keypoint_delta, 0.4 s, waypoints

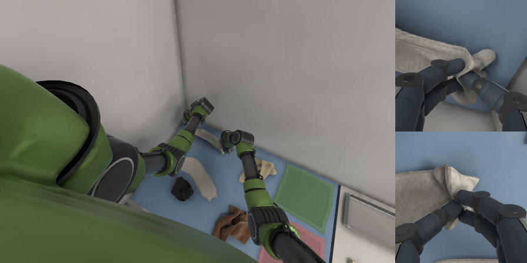R 157 897 409, 1 100 1, 59 0 -80, 0, tips 0 -8 145, 12 3 147, -12 3 145. L -36 897 548, 0 100 1, -97 0 24, 0, tips 0 7 145, 12 -4 146, -12 -4 146. Base. Head 29 60. Camera 1757, 0 87 50, 100 0 0

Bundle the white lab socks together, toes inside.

R424469371498499504503499496t500531480i500475486m500478487 L424469372499500499499500499t500471480i500523486m500523487 B500500500
